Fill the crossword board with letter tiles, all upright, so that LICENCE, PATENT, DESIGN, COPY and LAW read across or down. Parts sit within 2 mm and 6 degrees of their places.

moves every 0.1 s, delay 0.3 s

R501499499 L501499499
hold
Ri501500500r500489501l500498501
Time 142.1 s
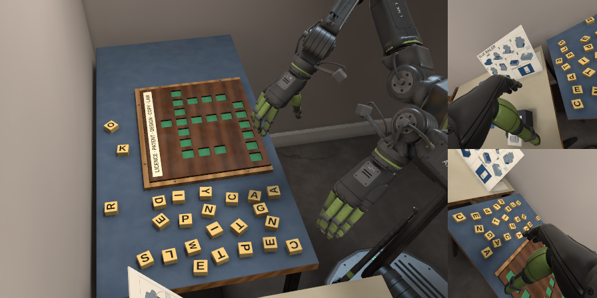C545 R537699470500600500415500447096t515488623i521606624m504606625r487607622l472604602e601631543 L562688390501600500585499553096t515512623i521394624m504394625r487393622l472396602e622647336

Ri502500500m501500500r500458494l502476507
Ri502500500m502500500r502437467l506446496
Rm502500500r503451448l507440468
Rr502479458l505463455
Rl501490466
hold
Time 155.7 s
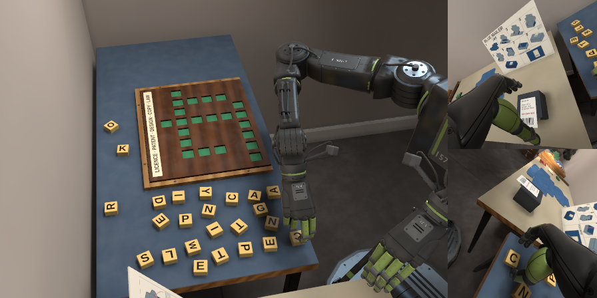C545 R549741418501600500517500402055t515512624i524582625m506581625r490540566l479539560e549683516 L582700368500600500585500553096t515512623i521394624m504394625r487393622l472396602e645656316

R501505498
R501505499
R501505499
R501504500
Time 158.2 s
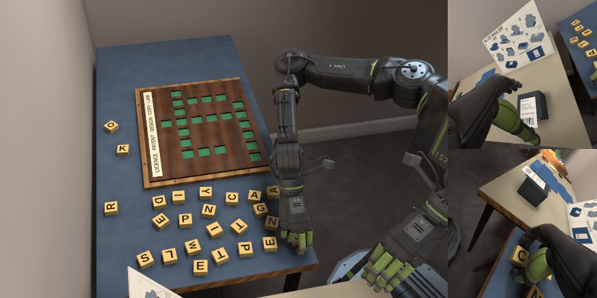C545 R549752417501600501517500402054t515512624i524582625m506581625r490540566l479539560e549688514 L582700368500600500585500553096t515512623i521394624m504394625r487393622l472396602e645656316

Rt500503499i500498499m500498499r500500499l500500499
Rt501509498i499497499m500497498r500500497l500500498
Rt501516495i499494498m500494497l501500497
Rt501516496r500500497
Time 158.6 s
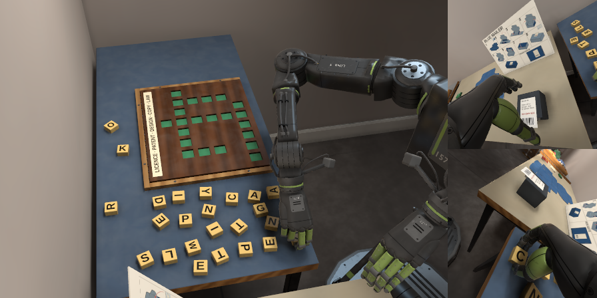C545 R548751417501600500517500402031t515523625i524569626m506569626r490540566l479539560e549687514 L582699368500600500585500553096t515512623i521394624m504394625r487393622l472396602e645656316

Rt501516496i499491498m500491498r500500497l501501497
Rr500500497
Rt501515496r500500497l500500498
Rr500500497l500500498
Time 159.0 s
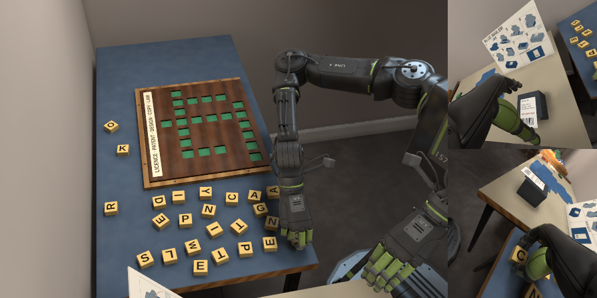C545 R548751417501600500517500402030t515525624i524570625m506570625r490540563l479540557e549687514 L582699368500600500585500553096t515512623i521394624m504394625r487393622l472396602e645656316

R501496500
R502485501r500501497l500501498
R501473501500500501500
R498467503500501501500
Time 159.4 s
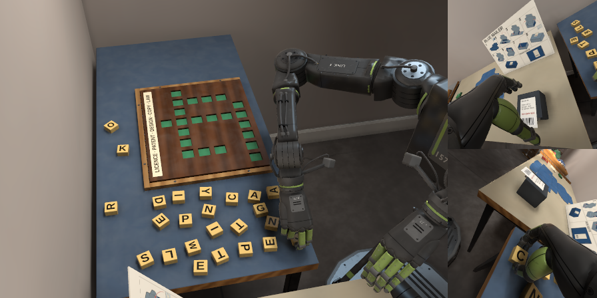C545 R549751417501600500517500402029t515525624i524569625m506569625r490540559l479540553e549687514 L582700368500600500585500553096t515512623i521394624m504394625r487393622l472396602e645656316

R494470507500503500500r500501499l500501499
R483480517500509500500
R471491527500515500500
R462497536500519500500r499502499l500500499
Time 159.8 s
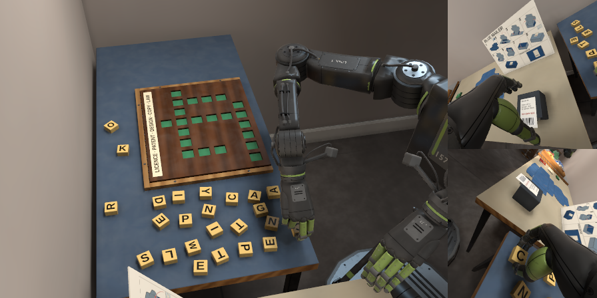C545 R548740418500600500516500401029t515525624i524569625m506569625r490541557l478541552e549684516 L582699368500600500585500553096t515512623i521394624m504394625r487393622l472396602e645656316

R459498541500522500500
R458499543500523500500
R458499544500522500500
R458499545501522500500
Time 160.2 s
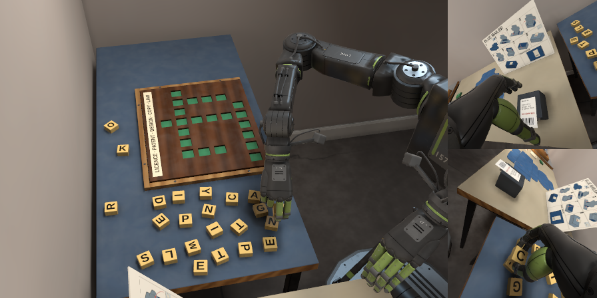C545 R532737433500600500488500401029t515525624i524569625m506569625r490543556l478542551e557680528 L582699368500600500585500553096t515512623i521394624m504394625r487393622l472396602e645656316

R458498547501523501500
R459499549500523501500
R461499549500522500500
R461498549500522500500
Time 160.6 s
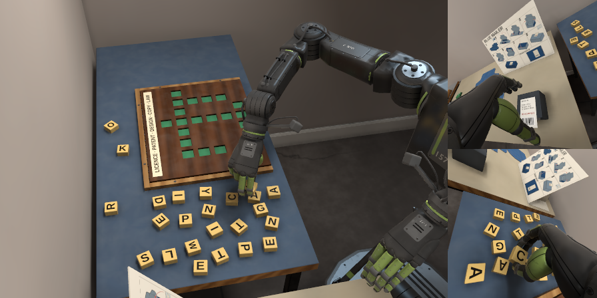C545 R515737451501600501460501408029t515525624i524569625m506569625r490543556l478542551e563678535 L582699368500600500585500553096t515512623i521394624m504394625r487393622l472396602e645656316

R462498550501522501500
R463498552501522501500
R463498553500522501500
R464499554500522500500
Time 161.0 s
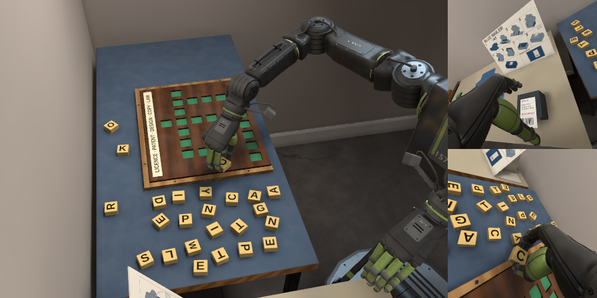C545 R498737472501600500432501427029t515525624i524569625m506569625r490543556l478542551e568677540 L582699368500600500585500553096t515512623i521394624m504394625r487393622l472396602e645656316

R466500554500522500500
R468503553501522500500
R471507550501520501500
R478511538500516501500e490502493
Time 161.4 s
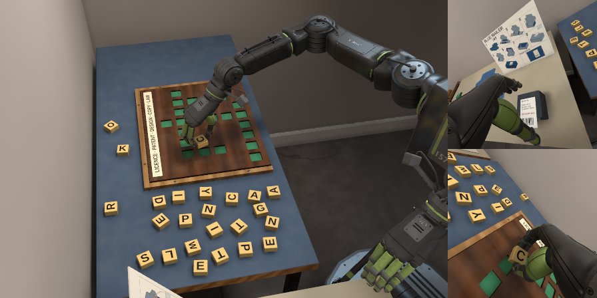C545 R480737499501600500410501457029t515525624i524569625m506569625r490543556l478542551e569676541 L582699368500600500585500553096t515512623i521394624m504394625r487393622l472396602e645656316

R486513525500510501500e492501494
R494510511501505501500
R499508503
hold
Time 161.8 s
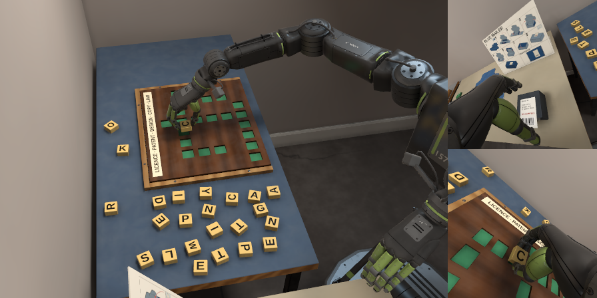C545 R470741515501600500402501478029t515525624i524569625m506569625r490543556l478542551e567678539 L582699368500600500585500553096t515512623i521394624m504394625r487393622l472396602e645656316

R502500499
hold
hold
hold
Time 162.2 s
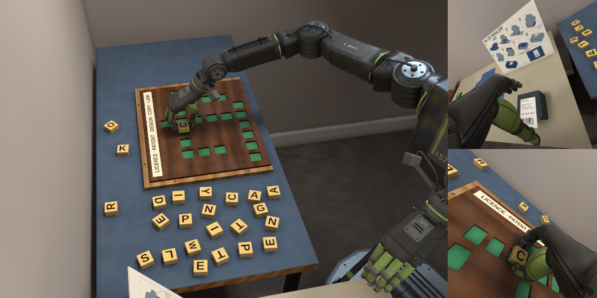C545 R469744517500600501402500480029t515525624i524569625m506569625r490543556l478542551e565678537 L582699368500600500585500553096t515512623i521394624m504394625r487393622l472396602e645656316

hold
hold
R502498499
hold
R501498499
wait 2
R502499499
R502501499
R502503500
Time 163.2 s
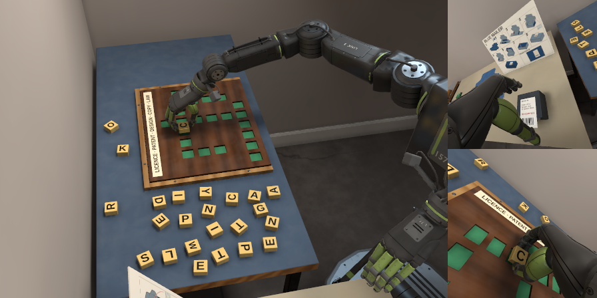C545 R469744517500600501402500480029t515525624i524569625m506569625r490543556l478542551e565678537 L582699368500600500585500553096t515512623i521394624m504394625r487393622l472396602e645656316

R501504500
R501504499
R501504499
hold
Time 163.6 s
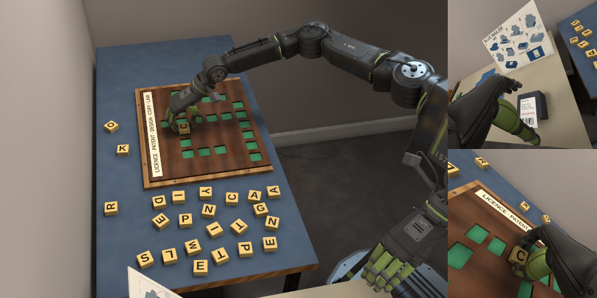C545 R470745517500600501402500480029t515525624i524569625m506569625r490543556l478542551e565678537 L582699368500600500585500553096t515512623i521394624m504394625r487393622l472396602e645656316

hold
hold
Rt500508498i500496499m500496498
R501497500t500499500i500499500m500499500
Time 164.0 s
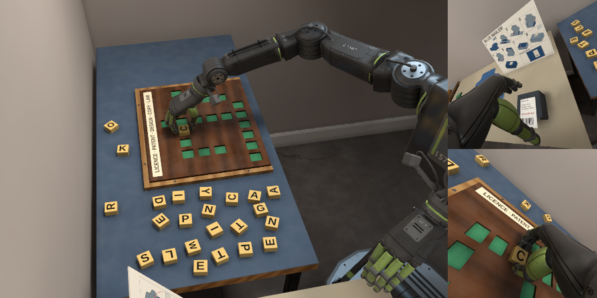C545 R469747517500600502402500480029t515525624i524569625m506569625r490543556l478542551e565679537 L582699368500600500585500553096t515512623i521394624m504394625r487393622l472396602e645656316

R501496500t500498500i500502500m500502500
R502494499t500496500i500504500m500504500
R502489499t500496500i500506500m500507500r500499502l500499501
R502484497t500496500i500504500m500505500r501497504l501497503
R503480487r500499505l500499504
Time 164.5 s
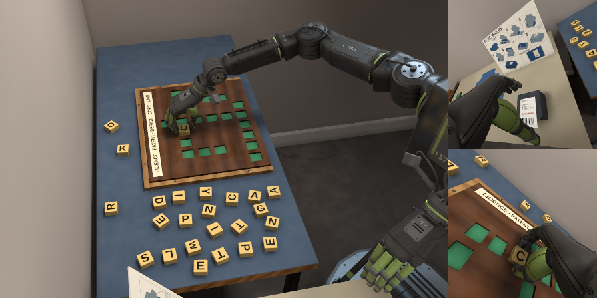C545 R469747517500600501402500480033t515522624i524571625m506570625r490543556l478542551e565679537 L582700368500600500585500553096t515512623i521394624m504394625r487393622l472396602e645656316

R504480473r500499503l501499503
R505486457500501500500r500501504l501500505
R506493445500502499500
R506497437500502499500r500500503l500500504
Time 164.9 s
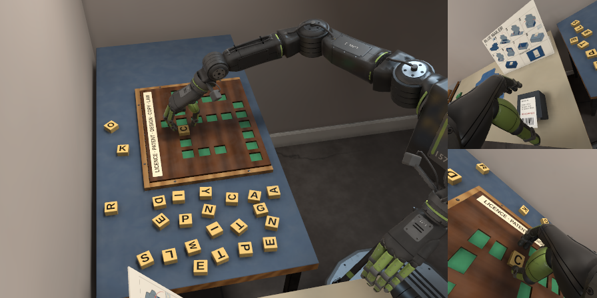C545 R470740513500600501402500480043t515518624i524575625m506576625r490541560l478540554e566678538 L582699368500600500585500553096t515512623i521394624m504394625r487393622l472396602e645656316

R506498436500502500500
R507498435500502501500r500499501e480502477
R507498436500503500500r500499501e478501472
R507498435r500499501
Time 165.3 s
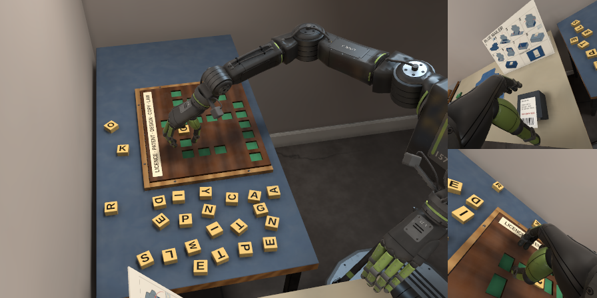C545 R472738489501600501401501483043t515518624i524575625m506576625r490541564l478539559e561678533 L582700368500600500585500553096t515512623i521394624m504394625r487393622l472396602e645656316

R507500436500502500500r500500501
R507501436500502500500r500500501
R507504437500502500500
R505507445500502500500
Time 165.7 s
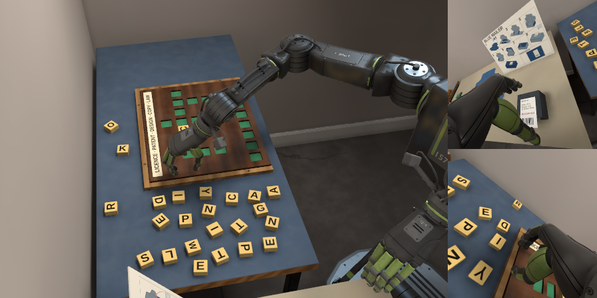C545 R474738461500600502401501486043t515518624i524575625m506576625r490540565l478539560e552679522 L582700368500600500585500553096t515512623i521394624m504394625r487393622l472396602e645656316

R505508455e489504465
R504506472499501501500
R502503487
R502502496
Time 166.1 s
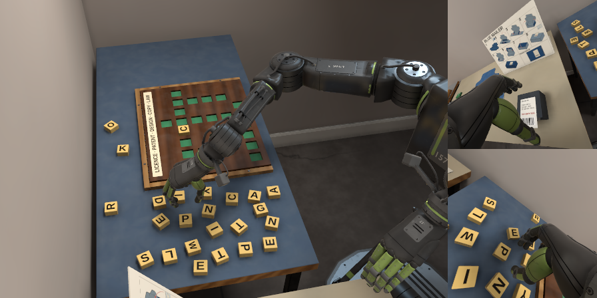C545 R476741434501600502401501489043t515518624i524575625m506576625r490540566l478539560e543683500 L582700368500600500585500553096t515512623i521394624m504394625r487393622l472396602e645656316

R501500500500500500500
hold
hold
R499503501
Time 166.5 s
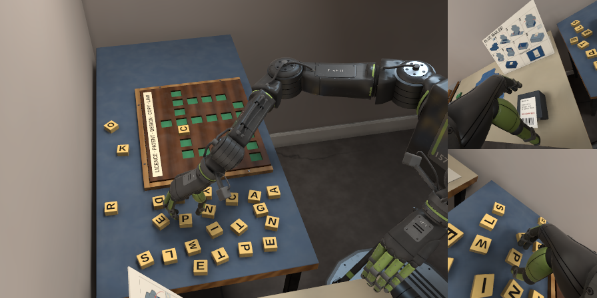C545 R477743430500600501401500490043t515518624i524575625m506576625r490540566l478539560e542684498 L582699368500600500585500553096t515512623i521394624m504394625r487393622l472396602e645656316

R497508502
R497512501
R498513500t500505500i500495500m500494500
R500511500t500501500i500499500m500499500
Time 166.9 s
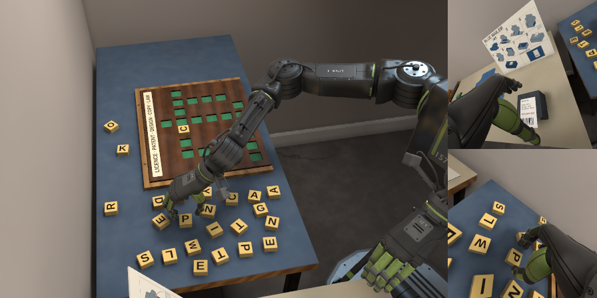C545 R476744431500600501401500490043t515518624i524575625m506576625r490540566l478539560e542684498 L582699368500600500585500553096t515512623i521394624m504394625r487393622l472396602e645656316

R501507500t500507499i500497500m500497499r500500499l501500499
R502503500t500504500i500496500m500495500r499500500l501500500
R501501500m500495500r500500501
Rt500497501i500498500m500496500r500500501
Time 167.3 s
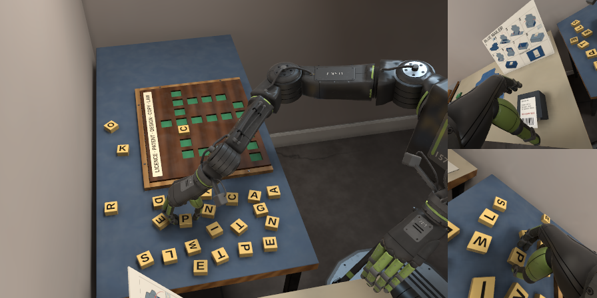C545 R475750431500600501401500490038t515521624i524573625m506573625r490540566l478539560e542686496 L582700368500600500585500553096t515512623i521394624m504394625r487393622l472396602e645656316

Rt500504499m500499499r500500499
Rt501512498i499496499m500497499r500500497l500500498
Rt501518496i499493498m500495498
Rm499494498r500500497l501500497
